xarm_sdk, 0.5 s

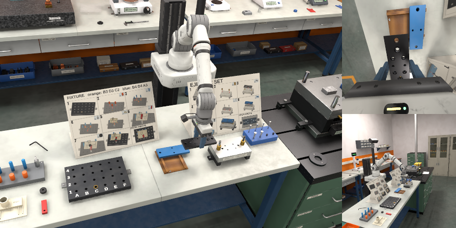R 696 -133 142, 0 0 -100, -100 -1 0, 56. Base. Camera 1645 -670 1150, -72 29 -63, 32 95 8
arm.set_servo_cartesian([696.3, -133.1, 141.5, -179.8, -0.1, -89.3])
arm.set_gripper_position(432)
base.move(0.0, 0.0, 0.0)

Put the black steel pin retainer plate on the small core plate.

arm.set_servo_cartesian([694.0, 0.7, 151.8, -179.8, 0.1, -89.1])
arm.set_gripper_position(355)
base.move(0.0, 0.1, 0.0)
